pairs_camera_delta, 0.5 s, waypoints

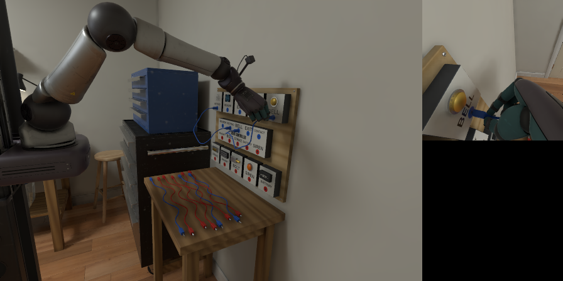R 195 -84 762, 50 59 64, 45 45 -77, 0, tips 15 39 124, 16 55 125, 6 44 71, -10 41 62, -21 39 56. Base. Camera 456, 4 -97 -23

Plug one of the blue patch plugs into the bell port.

position x=+9 y=-5 z=+9 rotation rx=-0.4 ry=+0.4 rz=+0.2 thumb thumb_x=+3 thumb_y=+22 thumb_z=-10 index index_x=+4 index_y=-23 index_z=-11 middle middle_x=+0 middle_y=+0 middle_z=-5 ring ring_x=+0 ring_y=+1 ring_z=-5 little little_x=+0 little_y=+0 little_z=-4
